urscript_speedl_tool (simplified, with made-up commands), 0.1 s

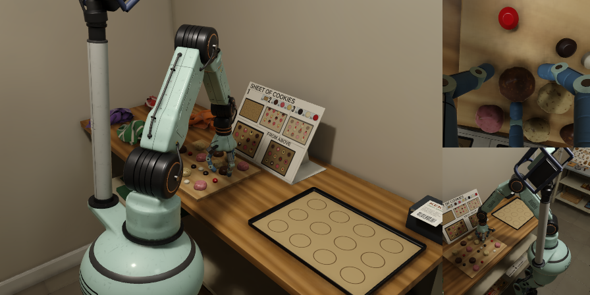R -6 765 1364, 0 100 -1, -45 0 90, 59, tips 0 -38 147, 32 19 147, -32 19 147. Base. Camera 797, -1 44 90, 100 2 0

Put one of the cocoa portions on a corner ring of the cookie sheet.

speedl(in_tool([0.000, 0.001, 0.025, 0.00, 0.00, 0.00]), a=5)
rq_move(148)
set_thumb([0.000, 0.000, 0.000])
set_index([0.000, 0.000, 0.000])
set_middle([0.000, 0.000, 0.000])
set_base([0.000, 0.000, 0.00])
